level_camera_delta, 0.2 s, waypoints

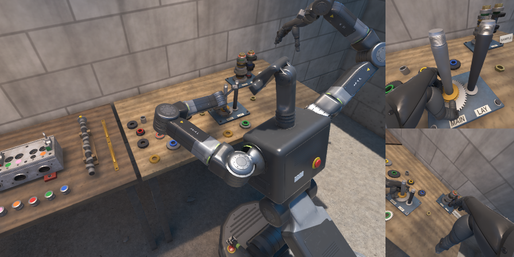R 415 460 1058, 0 100 0, -58 0 82, 96, tips 15 -12 123, 21 106 124, 4 106 125, -13 107 122, -28 104 102. L 142 798 1033, 45 87 22, 43 0 -90, 29, tips 16 -18 107, 16 -79 108, 6 -45 63, -10 -42 56, -22 -41 51. Base. Camera 842, -3 67 74, 100 5 0

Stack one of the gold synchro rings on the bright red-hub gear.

R500500500 L500499500500500500508t499508515i498486516m500501505r500500502l500500501 B500500500
